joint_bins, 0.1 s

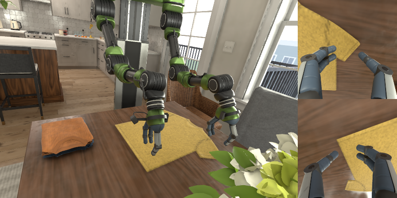R joints -16 40 60 -10 -60 -164, 742 -43 89, 0 0 -100, -100 -5 0, 44, tips 0 -31 146, 12 30 147, -12 30 147. L joints 3 33 72 -10 -65 -165, 726 272 89, 0 0 -100, 96 30 0, 55, tips 0 37 146, 12 -35 147, -12 -35 147. Torso joints 571. Base. Camera 1158 -210 465, -87 28 -39, 26 96 12

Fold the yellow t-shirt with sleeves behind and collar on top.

128 128 129 128 127 128 90 128 128 128 128 128 128 128 128 128 128 128 129 128 127 128 112 128 128 128 128 128 128 128 128 128 126 128 128 128
